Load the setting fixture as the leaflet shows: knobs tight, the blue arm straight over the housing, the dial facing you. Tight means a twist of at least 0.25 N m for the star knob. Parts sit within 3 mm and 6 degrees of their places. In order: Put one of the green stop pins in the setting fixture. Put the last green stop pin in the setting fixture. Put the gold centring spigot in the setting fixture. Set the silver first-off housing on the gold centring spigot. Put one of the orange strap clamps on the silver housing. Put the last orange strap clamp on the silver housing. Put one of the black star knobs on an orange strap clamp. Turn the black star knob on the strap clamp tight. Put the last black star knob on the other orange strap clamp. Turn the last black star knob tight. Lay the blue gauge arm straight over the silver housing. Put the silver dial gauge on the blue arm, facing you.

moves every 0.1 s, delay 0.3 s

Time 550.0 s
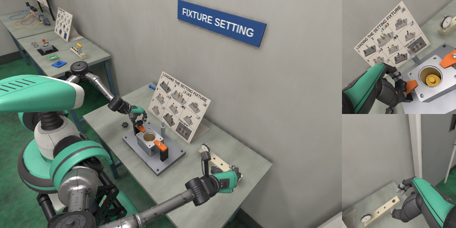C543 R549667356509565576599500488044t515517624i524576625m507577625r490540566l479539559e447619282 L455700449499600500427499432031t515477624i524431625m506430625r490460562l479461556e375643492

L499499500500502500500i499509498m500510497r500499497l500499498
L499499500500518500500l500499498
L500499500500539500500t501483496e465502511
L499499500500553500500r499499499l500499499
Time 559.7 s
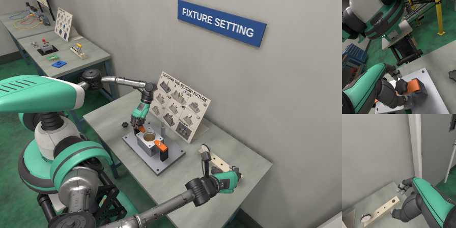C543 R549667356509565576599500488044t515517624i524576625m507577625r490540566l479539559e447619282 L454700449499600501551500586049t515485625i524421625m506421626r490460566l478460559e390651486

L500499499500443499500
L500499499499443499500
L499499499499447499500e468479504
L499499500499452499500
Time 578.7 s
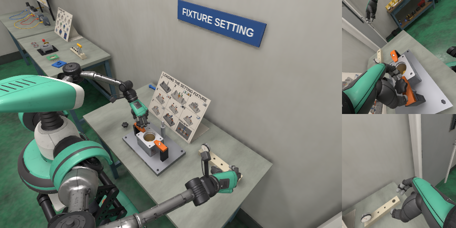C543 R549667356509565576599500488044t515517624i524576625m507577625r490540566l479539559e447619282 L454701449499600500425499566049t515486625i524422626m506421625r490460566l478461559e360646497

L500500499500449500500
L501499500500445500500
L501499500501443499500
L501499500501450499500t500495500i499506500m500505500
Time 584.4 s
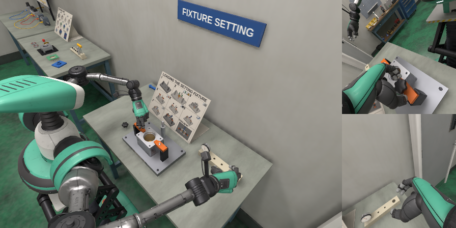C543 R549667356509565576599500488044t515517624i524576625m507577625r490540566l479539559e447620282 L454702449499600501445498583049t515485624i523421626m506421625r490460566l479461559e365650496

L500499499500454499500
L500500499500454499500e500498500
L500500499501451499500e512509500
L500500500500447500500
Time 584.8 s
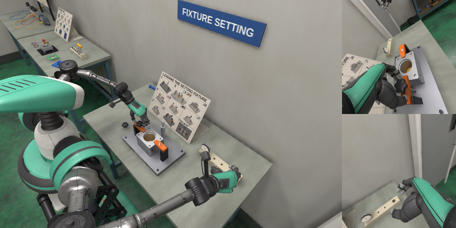C543 R549667356509565576599500488044t515517624i524576625m507577625r490540566l479539559e447619282 L454701449499600500408499539049t515485624i523421626m506421625r490460566l479461559e358644497

L501499500500444500500
L501499500501444500500t500498500i500502500m500501500
L501499499502460500500t500495500i500505500m500505500
L500500499502481500500i500505500
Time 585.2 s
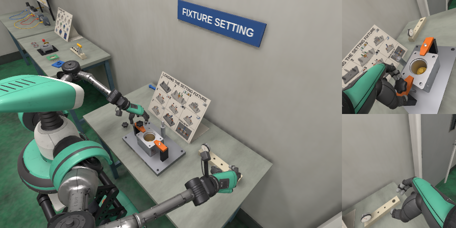C543 R548667356509565576599500488044t515517624i524576625m507577625r490540566l479539559e448619282 L454701449499600499404499472049t515485624i523421626m506421625r490460566l479461559e362644496

L499500500t500496500i500506500m500505500
Lt500496500i500506500m500505500
Lt500496500i500506500m500505500
Lt500496500i500501500m500505500
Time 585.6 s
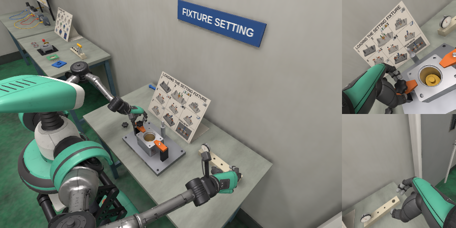C543 R549667356509565576599500488044t515517624i524576625m507577625r490540566l479539559e447619282 L454701449500600500427500432041t515481624i523426626m506425625r490460566l479461560e375644493

Lt500501500i500503499m500501500
Lt500490498i499507498m500504498r500500499l500500499
Lt502479495i499512497m500509497r500500497l501500497
Lt502474492i498515496m500512495
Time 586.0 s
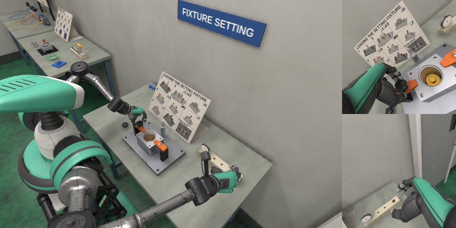C543 R549667356509565576599500488044t515517624i524576625m507577625r490540566l479539559e447619282 L454701449500600501426500432034t515478625i524429626m506430626r490460566l479461560e375644493

Lr500500497l501499497
Lt502474492i498516496m499513496r500500497l501499497
Li498517496r500500497
Lt503473491m500514495r500500497l500500498
Lt503472491i498517495r500500497l500500498
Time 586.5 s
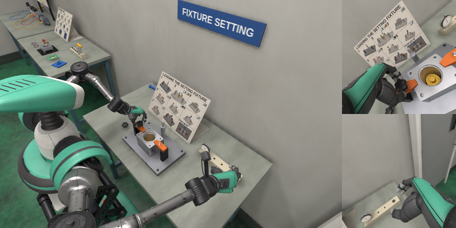C543 R549667356509565576599500488044t515517624i524576625m507577625r490540566l479539559e447619282 L454701449500600501426500432031t515476624i524430625m506430625r490460563l479461556e375644493

L499500500500506500500t503471490m500514495l500500498
L500500500500520500500i498517495r500499498l500499498e480499507
L500500500499534500500t503469489i497518495m499515495
L499500500499540500500m500515494r500499498l500499499
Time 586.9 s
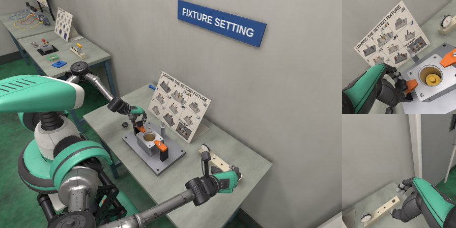C543 R549667356509565576599500488044t515517624i524576625m507577625r490540566l479539559e447619282 L454701449500600501426500432030t515476624i524431626m506431625r490460559l479460553e375644493

L499500500500542500500
L500500500500542500500e474504505
L500500500500541500500r499498499l500499500
L499500500500541500500
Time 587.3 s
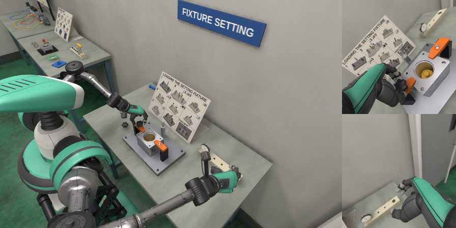C543 R549667356509565576599500488044t515517624i524576625m507577625r490540566l479539559e448619282 L454701449499600500406499465030t516476624i524431626m506431625r490459557l479459551e365645496

L499500500500541500500
L499500500499541500500
L499500500499541500500
L499500500500542501500
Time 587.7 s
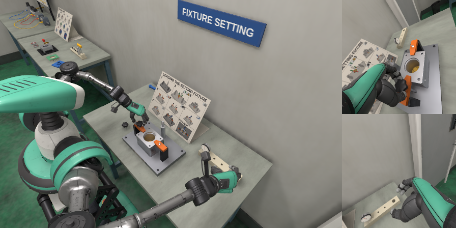C543 R549667356509565576599500488044t515517624i524576625m507577625r490540566l479539559e447620282 L454701449499600501402499521030t516476624i524431626m506431625r490457556l478458551e357646497

L499500500500542501500e524510496
L499500500500542500500
L499500500500542500500
L499500500500542500500
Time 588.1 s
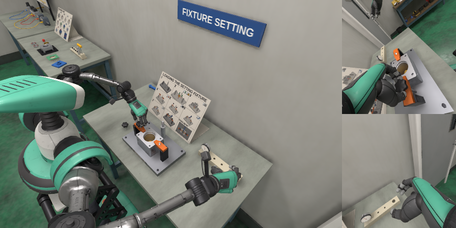C543 R549667356509565576599500488044t515517624i524576625m507577625r490540566l479539559e447620282 L454701449499600500429500570030t516476624i524431626m506431625r490457556l478458551e360651497

L499500500501541500500e537503488
L499500500501541500500
L499500500501541500500
L499500500500541500500e534498483
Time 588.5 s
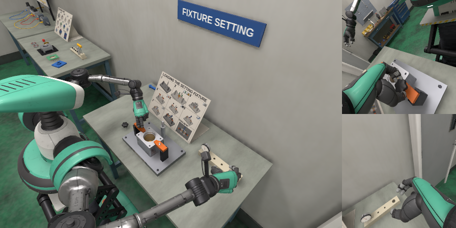C543 R549667356509565576599500488044t515517624i524576625m507577625r490540566l479539559e448619282 L454701449499600500479500598030t515476624i524431626m506431625r490457556l478458551e372655494

L499500500500542500500
L499500500501542500500
L499500499501535501500e524491483
L499500499501520501500
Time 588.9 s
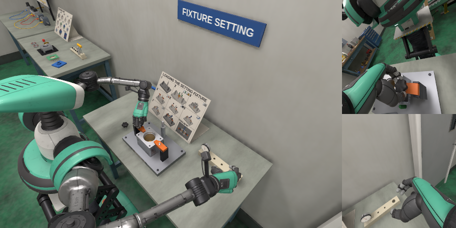C543 R549667356509565576599500488044t515517624i524576625m507577625r490540566l479539559e447619282 L454701449500600499535501594030t515476624i524431626m506431625r490457556l478458551e386655488

L499500500501507500500
hold
hold
Lt502472491i498515496m499512496
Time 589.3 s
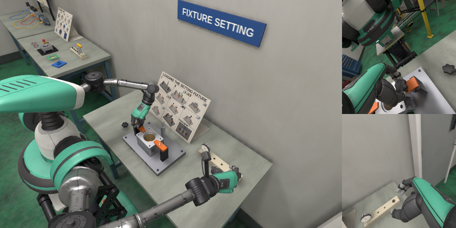C543 R549667356509565576599500488044t515517624i524576625m507577625r490540566l479539559e447619282 L454701449499600500573501568030t516477624i524431626m506432625r490457556l478458551e396653482

Lt501488498i499506499m500505499
Lt500501500i500499500m501500500
Lt500501500i500499500m501499500
Lt500501500i500498500m500498500
Lt500501500i500498500m500498500
Lt500503500i500495500m500496500r500500501
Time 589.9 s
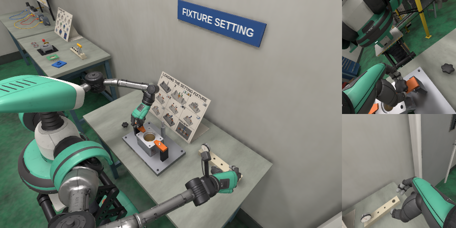C543 R549667356509565576599500488044t515517624i524576625m507577625r490540566l479539559e447619282 L454701449499600500574500568032t516478625i524431626m506431625r490457556l478458551e396653482

Lt500508500i500492500m500491500r500501502l500500503
Lt500506500m500493500r500502506l501502505
Lt500503500r500501504l501503504
Lr500503504l500502504
Lt500499500r500502503l500501504
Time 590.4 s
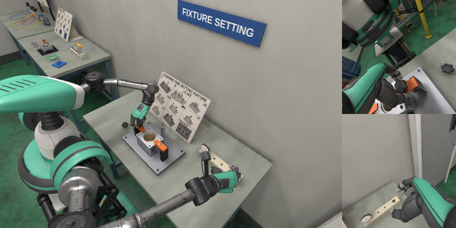C543 R549667356509565576599500488044t515517624i524576625m507577625r490540566l479539559e447619282 L454701449499600500573500568043t515483625i524424626m506425625r490457557l478458552e395653482

Lr500501503l500500503
hold
Lr500499502
hold
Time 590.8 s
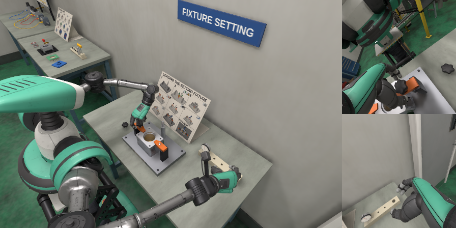C543 R549667356509565576599500488044t515517624i524576625m507577625r490540566l479539559e447619282 L454701449500600500573500568050t515486625i524421626m506421625r490461563l478461558e395653482

hold
L500499500500477500500
L500499500500454500500e467503522
L500499501500440500500
L499499501499439499500e450499526
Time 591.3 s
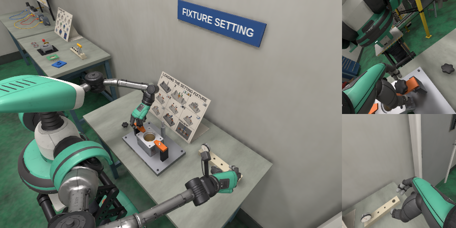C543 R549667356509565576599500488044t515517624i524576625m507577625r490540566l479539559e447619282 L454701449500600500572500569049t515485625i524421626m506421625r490460566l478461559e395653482

L499500501499439499500
L499499500499439499500e446491519
L500500499499438499500
L500498500499439499500e458476508
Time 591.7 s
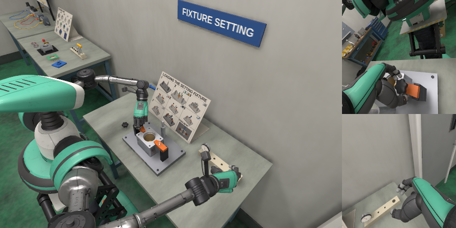C543 R549667356509565576599500488044t515517624i524576625m507577625r490540566l479539559e447619282 L454701449499600501502499600049t515485625i524421626m506421625r490460566l478461559e381654491

L500498500499445499500
L499498499500451498500
L500500498500461498500t500495500i500506500m500504500e490481499
L500499499499477498500m500505500
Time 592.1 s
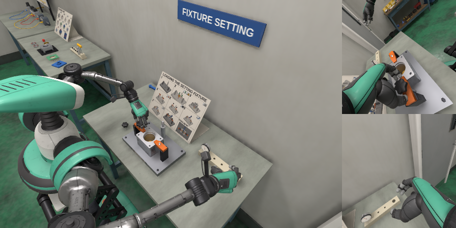C543 R549667356509565576599500488044t515517624i524576625m507577625r490540566l479539559e447620282 L454701449498600500427498568049t515485625i524421626m506421625r490460566l478461559e362648497

Lt500495500i500507500m500505500
L500500501500499500500t500495500i500507500m500505500
Li500507500m500505500
Lt499495499i500508499m500505500
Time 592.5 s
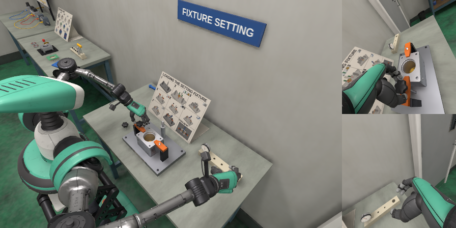C543 R549667356509565576599500488044t515517624i524576625m507577625r490540566l479539559e447619282 L454701449500600499404500530039t515481625i524427626m506426625r490460566l478461559e357640496

Lt499500499i500502499m500505500
Lt500495499i499505499m500502499
Lt501482496i498511497m500506497r500500498l501500499
Lt503470491i498516495m499511495r500500497l501500497
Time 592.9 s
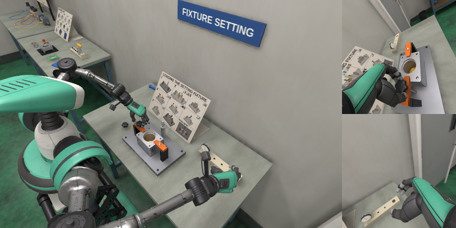C543 R549667356509565576599500488044t515517624i524576625m507577625r490540566l479539559e447619282 L454701449500600500405500530033t515479625i524432626m506430626r490460566l478461559e357640496

Lt503466488i497519494m499514494r500500497
L500499500t503467489r500500497l501500497
Lm500514495r500500497
Ll501499498
Lr500499497l500500498
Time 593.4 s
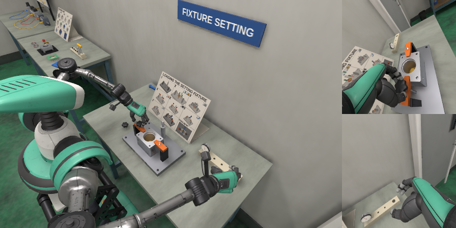C543 R549667356509565576599500488044t515517624i524576625m507577625r490540566l479539559e447619282 L454701449500600500405500530030t515477624i524432626m506431624r490460563l479461556e357640496

L500499500500501500500
L500500500500513500500r500499497l500500498
L499500501501529501500
L499500501500540500500
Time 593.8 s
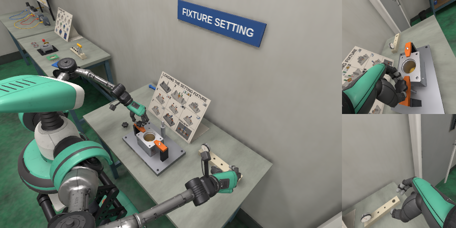C543 R549667356509565576599500488044t515517624i524576625m507577625r490540566l479539559e447619282 L454701449500600500405500530030t515477624i524432626m506431625r490460560l479460554e357640496

L500500500500543500500i498520494r500499499l500499499
L500500500500544500500e522517498
L499500500500544500500
L499500500500544501500t499468488r499499499l500499499
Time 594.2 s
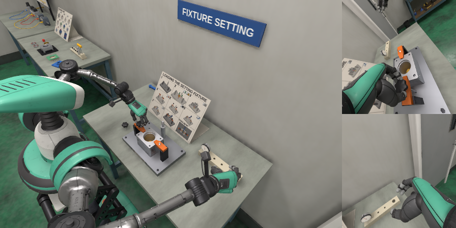C543 R549667356509565576599500488044t515517624i524576625m507577625r490540566l479539559e447619282 L454701449500600500424500564030t517476624i524432626m506432625r490459557l479460552e361646497

L499500499500544501500e536508490
L499500499500544500500t494469489i497521493
L498500499500544500500
L498500500501536500500t489469489m501510496r500499500e531501486
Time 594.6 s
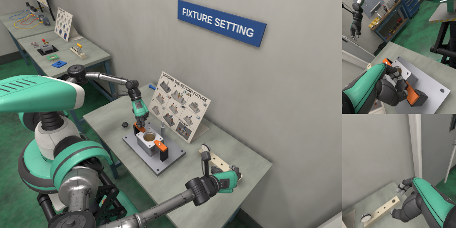C543 R549667356509565576599500488044t515517624i524576625m507577625r490540566l479539559e447619282 L455701449500600500466500594028t521476624i525431626m505433625r490458556l478459551e369650495

L500500501501525500500
L502500501501517500500t486470489i497516495m501512496
L503501500501515500500
L503500500501515500500t484471489m501513495
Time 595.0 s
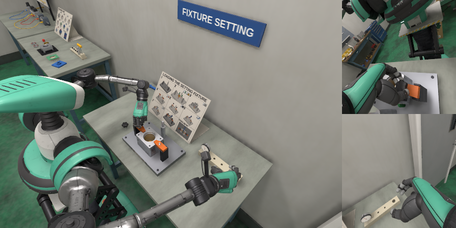C543 R548667356509565576599500488044t515517624i524576625m507577625r490540566l479539559e447619282 L454701449499600499521501598026t525475624i524435625m505433624r490457556l478458551e382652490

L504500500501516499500
L505500499501524499500t483473488e521496487
L506500499501534499500t482474488m500514494e526494482
L507500497501528499500t494474490m499513495
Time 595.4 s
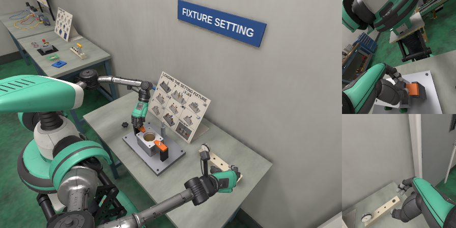C543 R548667356509565576599499488044t515517624i524576625m507577625r490540566l479539559e447619282 L453701449499600499542501591023t525472624i523436625m506432625r490457556l478458551e387652487

L508499495500514499500
L507499495
L507499496501501499500
hold
